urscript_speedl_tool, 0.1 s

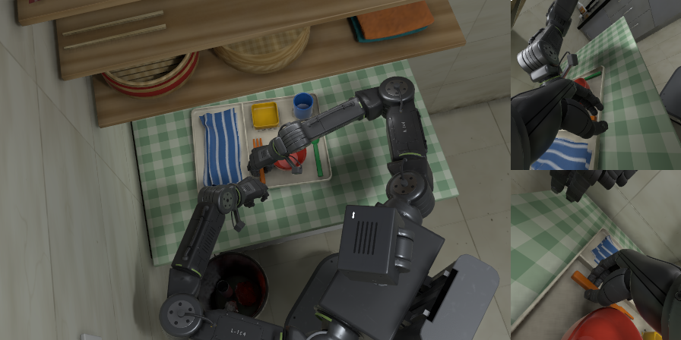R -73 1478 568, -3 100 0, -99 -3 -15, 12, tips 13 27 105, 20 51 105, 5 51 106, -8 35 47, -18 35 43. L -84 1400 452, 3 100 1, -79 3 -61, 17, tips 13 -25 104, 20 -54 106, 5 -54 105, -8 -34 56, -18 -32 50. Base. Camera 2277, -6 93 36, 100 6 0

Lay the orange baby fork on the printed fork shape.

speedl(in_tool([0.001, 0.000, -0.007, 0.00, 0.00, 0.00]), a=5) # right
rq_move(207) # right
set_thumb([0.000, -0.018, 0.003]) # right
set_index([0.000, 0.010, 0.000]) # right
set_middle([0.000, 0.011, 0.001]) # right
set_ring([0.000, 0.000, 0.000]) # right
set_little([0.000, 0.000, 0.000]) # right
speedl(in_tool([0.000, 0.000, 0.000, 0.00, 0.00, 0.00]), a=5) # left
rq_move(202) # left
set_thumb([0.000, 0.000, 0.000]) # left
set_index([0.000, 0.000, 0.000]) # left
set_middle([0.000, 0.000, 0.000]) # left
set_ring([0.000, 0.000, 0.000]) # left
set_little([0.000, 0.000, 0.000]) # left
set_base([0.000, 0.000, 0.00])
